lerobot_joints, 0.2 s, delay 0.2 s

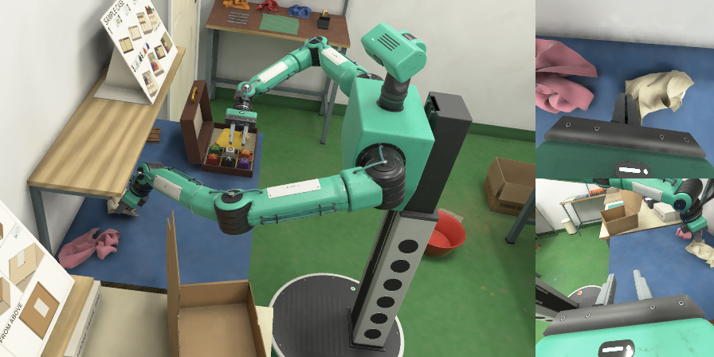R joints 81 68 -100 114 -32 41 -85, 496 -180 983, 0 90 -43, 100 1 1, 33. L joints 75 15 -94 56 59 -51 46, 841 88 833, 53 -7 -85, -13 -99 0, 2. Torso joints 645. Base. Camera 417 1350 2007, -3 -79 -61, -99 -6 13
{"right_j1.pos": 81.5, "right_j2.pos": 68.1, "right_j3.pos": -100.3, "right_j4.pos": 113.5, "right_j5.pos": -31.6, "right_j6.pos": 41.2, "right_j7.pos": -85.4, "right_grip.pos": 30, "left_j1.pos": 75.5, "left_j2.pos": 14.6, "left_j3.pos": -94.0, "left_j4.pos": 55.7, "left_j5.pos": 59.5, "left_j6.pos": -50.6, "left_j7.pos": 45.7, "left_grip.pos": 2, "t1.pos": 644.8, "forward.pos": 0.0, "left.pos": 0.0, "turn_left.pos": 0.0}

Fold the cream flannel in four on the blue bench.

{"right_j1.pos": 81.4, "right_j2.pos": 68.1, "right_j3.pos": -100.3, "right_j4.pos": 113.5, "right_j5.pos": -31.6, "right_j6.pos": 41.2, "right_j7.pos": -85.5, "right_grip.pos": 30, "left_j1.pos": 78.2, "left_j2.pos": 21.0, "left_j3.pos": -95.6, "left_j4.pos": 74.8, "left_j5.pos": 51.5, "left_j6.pos": -58.1, "left_j7.pos": 62.3, "left_grip.pos": 3, "t1.pos": 645.3, "forward.pos": -0.1, "left.pos": 0.1, "turn_left.pos": 0.0}
